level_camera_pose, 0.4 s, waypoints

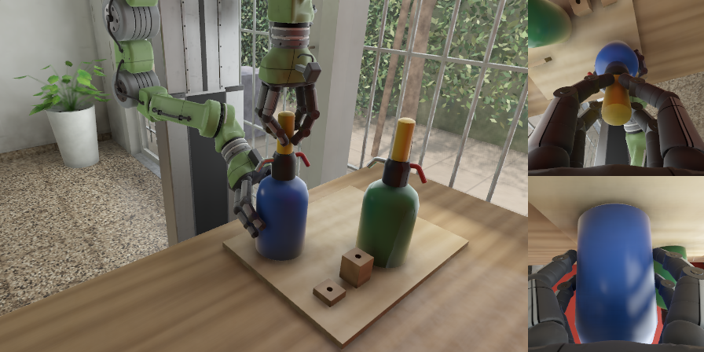R 37 400 626, 53 59 -60, 75 0 66, 90, tips 19 -54 148, 18 51 147, -18 53 147, -18 -56 147. L 44 223 618, 1 100 0, -94 1 -35, 4, tips 19 10 146, 18 -10 146, -18 -8 145, -18 9 146. Base. Camera 478, 1 44 90, 100 -2 0
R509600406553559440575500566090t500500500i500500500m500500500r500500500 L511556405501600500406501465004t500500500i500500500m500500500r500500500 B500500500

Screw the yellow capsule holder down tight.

R509600406553559440575500566075t500509500i500480500m500477499r500528499 L511556405501600500410501544000t500496498i500507497m500506497r500492497
